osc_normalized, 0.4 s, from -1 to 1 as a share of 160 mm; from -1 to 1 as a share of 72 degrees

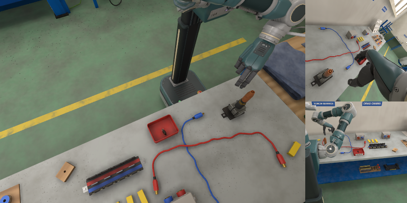R 482 -145 1101, 0 -2 -100, 45 -89 2, 70, tips 14 4 125, 24 89 126, 6 89 125, -10 41 66, -21 39 59. Base. Camera 669 -594 1608, -43 16 -89, 42 91 -3

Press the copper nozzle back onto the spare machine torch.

[-0.198, -0.223, 0.104, 0.004, -0.002, 0.158, -0.46, 0.000, 0.000, 0.000, 0.000, 0.000, 0.000, 0.000, 0.000, 0.000, 0.000, 0.000, 0.000, 0.000, 0.000, 0.000, 0.000, 0.000, 0.000]
